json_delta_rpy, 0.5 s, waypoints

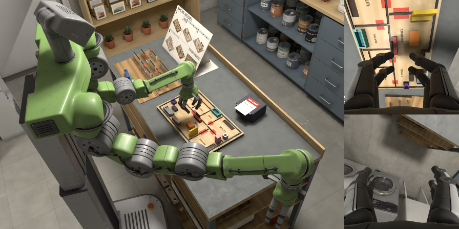R 623 -466 298, 0 0 -100, 76 64 0, 126, tips 18 -74 147, 18 74 147, -18 74 147, -18 -74 147. L 481 254 110, 2 -2 -100, -96 -26 -2, 32, tips 18 24 146, 18 -24 146, -18 -24 146, -18 24 146. Base. Camera 244 -926 1353, 8 68 -73, 97 -21 -10

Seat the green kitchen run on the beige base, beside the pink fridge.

{"right": {"position": {"x": 0.1, "y": 0.3, "z": 0.1}, "rotation": {"roll": -0.1, "pitch": 0.0, "yaw": 0.0}}, "left": {"position": {"x": -89.7, "y": 184.0, "z": -4.8}, "rotation": {"roll": 0.7, "pitch": 0.6, "yaw": -3.9}, "index": {"index_x": 0.0, "index_y": -0.7, "index_z": 0.2}, "middle": {"middle_x": 0.0, "middle_y": 0.0, "middle_z": 0.1}, "ring": {"ring_x": 0.0, "ring_y": 0.3, "ring_z": 0.1}}, "base": {"forward": 0.0, "left": -0.1, "turn_left": 0.0}}
